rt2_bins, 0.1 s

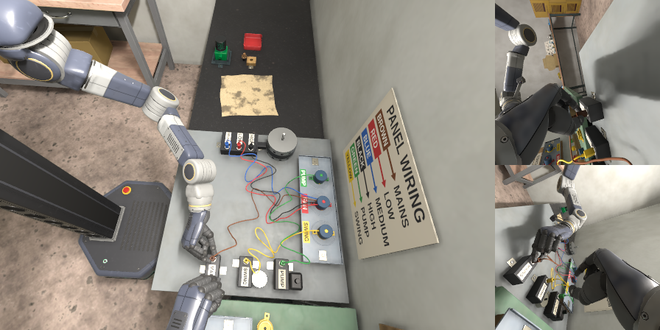R 527 -264 175, 54 32 -78, -13 94 30, 10, tips 15 29 124, 15 65 126, 6 43 74, -10 40 66, -21 39 59. L 495 -182 56, 60 -55 -58, 67 74 -1, 0, tips 14 -40 123, 16 -61 126, 7 -45 63, -10 -43 56, -22 -42 51. Base. Camera 577 -251 752, 0 46 -89, 100 5 3

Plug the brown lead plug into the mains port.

0 128 128 128 128 128 128 227 128 128 128 128 128 128 128 128 128 128 128 128 128 128 128 127 128 130 128 128 128 255 127 132 129 127 123 129 128 128 128 128 128 128 128 128 128 128 128 128
